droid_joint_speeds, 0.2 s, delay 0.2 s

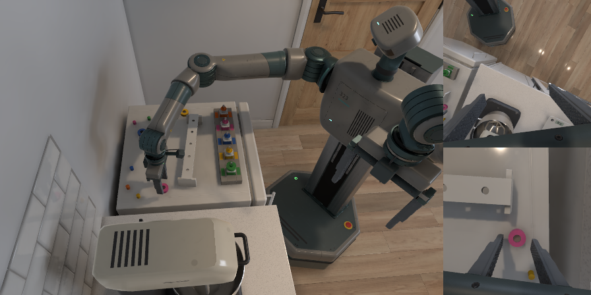R joints 92 36 -101 67 -85 81 -103, 745 -326 890, 0 0 -100, 72 69 0, 56. L joints 146 32 -114 82 -46 106 -135, 538 235 1351, 0 0 -100, 0 100 0, 128. Torso joints 677. Base. Camera 993 278 1940, -41 -45 -79, -77 64 3

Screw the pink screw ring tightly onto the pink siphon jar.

[-0.06, 0.00, -0.01, -0.01, -0.03, -0.06, 0.00, 0.56, 0.00, 0.00, 0.00, 0.00, 0.00, 0.00, 0.00, 0.00, 0.000, 0.000, 0.000, 0.00]
